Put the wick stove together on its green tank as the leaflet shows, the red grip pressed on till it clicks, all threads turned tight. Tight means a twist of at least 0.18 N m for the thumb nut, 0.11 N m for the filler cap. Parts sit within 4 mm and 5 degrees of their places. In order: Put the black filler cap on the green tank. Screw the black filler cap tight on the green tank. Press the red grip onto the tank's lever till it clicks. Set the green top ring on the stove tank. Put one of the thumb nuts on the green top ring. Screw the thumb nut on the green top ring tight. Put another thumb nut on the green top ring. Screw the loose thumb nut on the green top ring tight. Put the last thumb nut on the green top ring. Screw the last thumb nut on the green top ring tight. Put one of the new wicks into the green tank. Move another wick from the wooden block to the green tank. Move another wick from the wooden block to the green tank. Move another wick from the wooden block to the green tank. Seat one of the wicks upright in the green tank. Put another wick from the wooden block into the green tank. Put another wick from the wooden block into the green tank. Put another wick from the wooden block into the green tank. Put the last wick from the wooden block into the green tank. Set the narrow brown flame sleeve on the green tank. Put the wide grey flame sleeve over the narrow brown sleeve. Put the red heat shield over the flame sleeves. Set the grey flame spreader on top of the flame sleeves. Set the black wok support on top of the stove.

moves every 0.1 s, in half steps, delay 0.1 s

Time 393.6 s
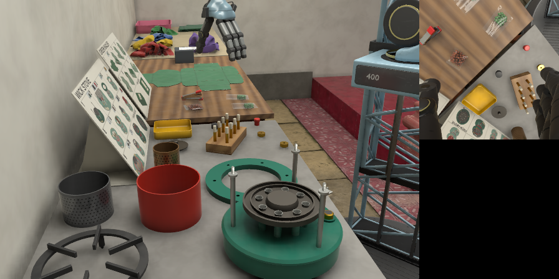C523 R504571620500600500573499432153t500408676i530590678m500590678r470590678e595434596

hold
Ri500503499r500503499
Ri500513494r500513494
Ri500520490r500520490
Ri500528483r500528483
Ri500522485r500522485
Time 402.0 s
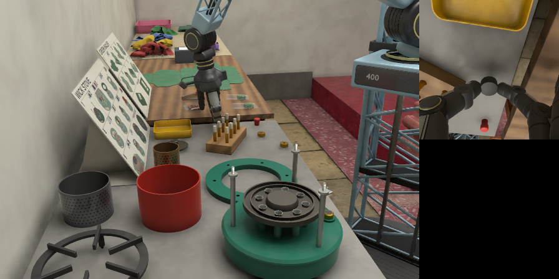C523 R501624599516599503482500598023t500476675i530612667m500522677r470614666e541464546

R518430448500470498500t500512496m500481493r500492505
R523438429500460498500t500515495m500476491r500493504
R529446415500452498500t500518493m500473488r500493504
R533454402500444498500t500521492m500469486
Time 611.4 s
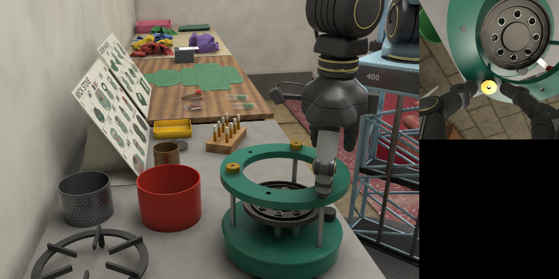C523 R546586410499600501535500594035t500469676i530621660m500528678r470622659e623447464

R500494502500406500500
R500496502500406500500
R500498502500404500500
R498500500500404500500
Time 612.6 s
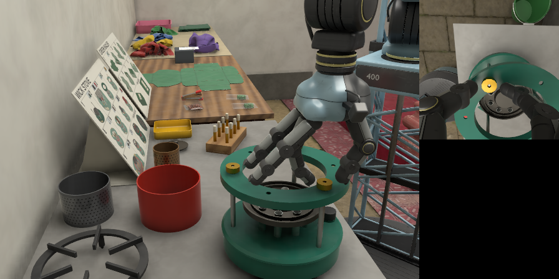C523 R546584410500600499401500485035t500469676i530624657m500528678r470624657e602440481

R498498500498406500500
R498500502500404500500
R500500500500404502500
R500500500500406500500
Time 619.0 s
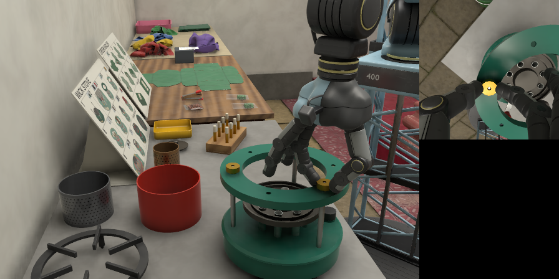C523 R546586410498600500428499570019t500478675i530594677m500520677r470595676e613443472

hold
hold
R500502500500524500500
R500502500500542500500
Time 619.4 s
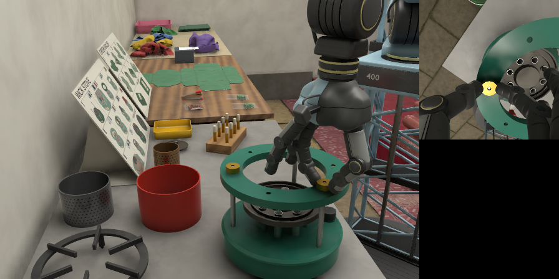C523 R546587410498600500434499575019t500478675i530594677m500520677r470595676e614443471

R502502500500534500500
hold
R500502500
hold
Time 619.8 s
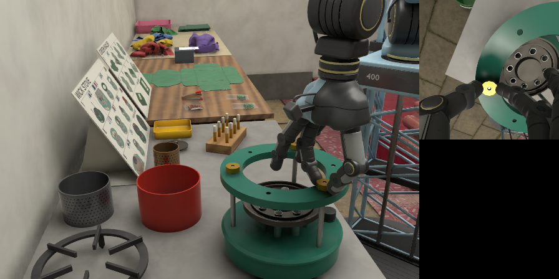C523 R546587410498600500450499587019t500478675i530594677m500520677r470595676e616444470

Rt500522491m500465483
R500502500500498500500t500507498m500487496
R500502500500494500500t500499500m500500501
Rm500501500
R500502500
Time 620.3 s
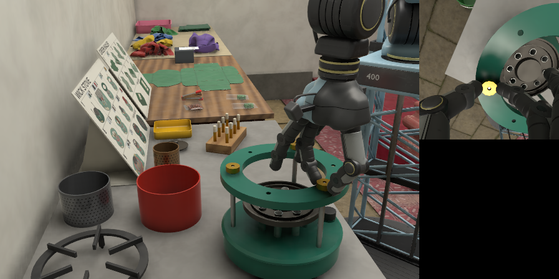C523 R546586410498600500448499585021t500477675i530594677m500521678r470595676e616444470

Rt500500499m500500499
Rt500497500m500502500
Rt500495500m500503500
Rm500504500
R500496500t500500501i500530480m500499500r500530481
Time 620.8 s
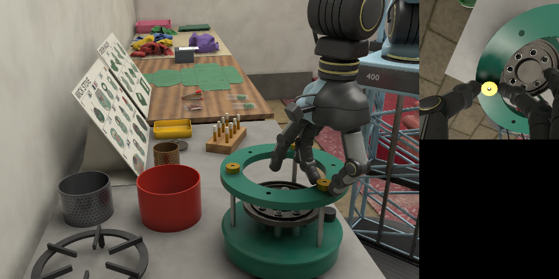C523 R546587410498600500447499585027t500474675i530594677m500524678r470595676e616444470

R500484500t500503501m500496500
R500468502500498500500
R498452512500496500500t500502499m500496499r500507494
R494446523500492500500t500510497i500498502m500485495r500499500
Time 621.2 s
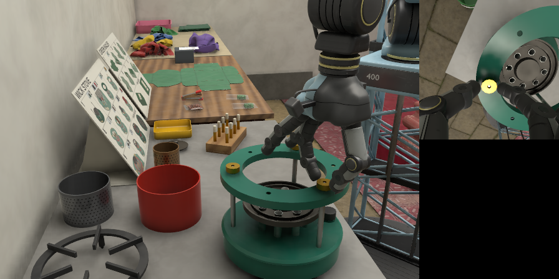C523 R546584410498600500447499585025t500474676i530622659m500522678r470622659e616443471

R489452545500488500500t500501500i500501499m500499500r500501499
R482466562500482500500t500506498i500497503m500492497r500499501
R477484585502476500500t500497502i500503498m500507503r500503498
R472498603502470500500t500498501
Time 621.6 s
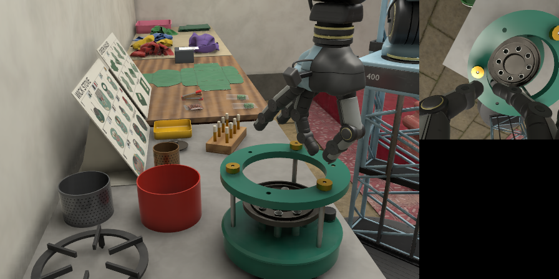C523 R544574418497600500440499580014t500479675i530623658m500516676r470624658e617436480

R470510617502466500500
R467516624502464500500
R464520628504462501500m500501500r500502498
R464520630504462501500
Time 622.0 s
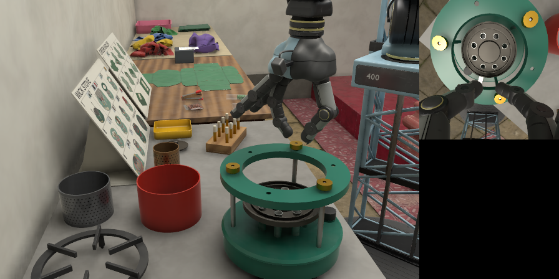C523 R538575441497600500423498564020t500477676i530625657m500520678r470623658e612430492

R466520630502462500500
R466520630502462502500
R466520628502462502500
R467518626502464502500
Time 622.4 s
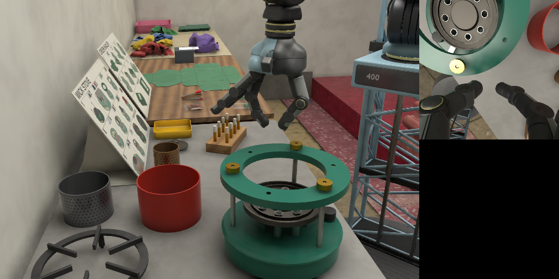C523 R531580468497600500408497540021t500477676i530625657m500521678r470623659e606427504

R467518624502464500500
R467518620502466502500
R468518615502468502500
R471516611502468502500
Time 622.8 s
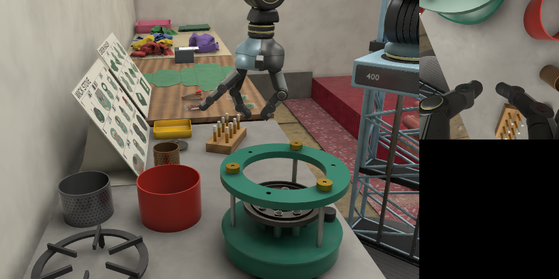C523 R524584494496600499401496515021t500477676i530625657m500521678r470623659e599426515

R472516607502468502500
R472516605502470502500
R472516603502470502500
R472518603500470502500e465508543
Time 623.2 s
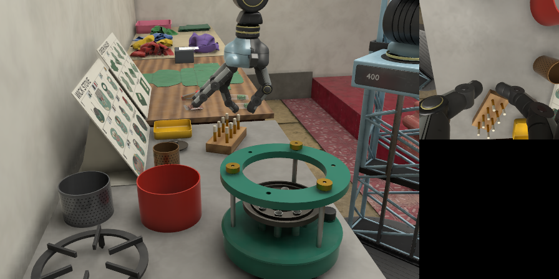C523 R518587516495600498400495492021t500477676i530625657m500521678r470623659e592426525

R472520603500470502500e461512545
R475528597502472502500e458514548
R477536587502474502500
R481548572502480500500
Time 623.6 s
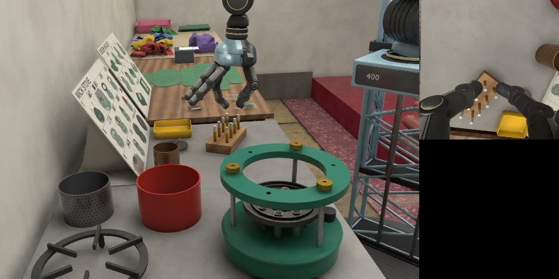C523 R512591537494600497405494471021t500477676i530625657m500521678r470623659e584428535

R484556554500486500500
R491560533500490502500
R498556516
R499540504
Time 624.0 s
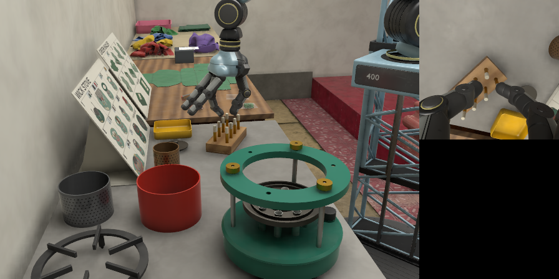C523 R509603548495600496409494459021t500477676i530625657m500521678r470623659e573434543

hold
R500504500
hold
hold
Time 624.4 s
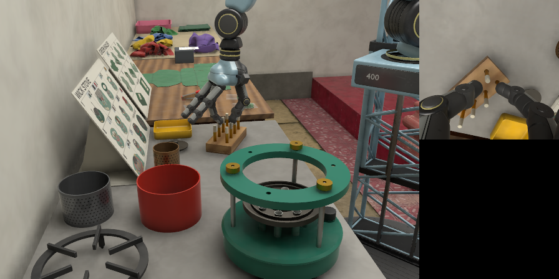C523 R509608549494600496409493459021t500477676i530625657m500521678r470623659e569437544

R500516498
R500532498502502500500t500501500m500498500r500502498
R498538498t500504500m500495500
R498530498m500495500
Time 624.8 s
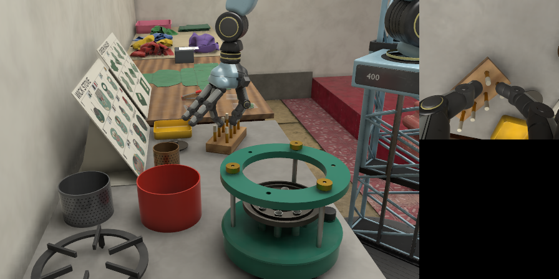C523 R509611549494600497409493459020t500477676i530625657m500521678r470623659e566439544

R500514500500500500500t500504500m500495500
R502506500t500504500m500495500
Rt500504500
Rt500502499i500499501m500495498
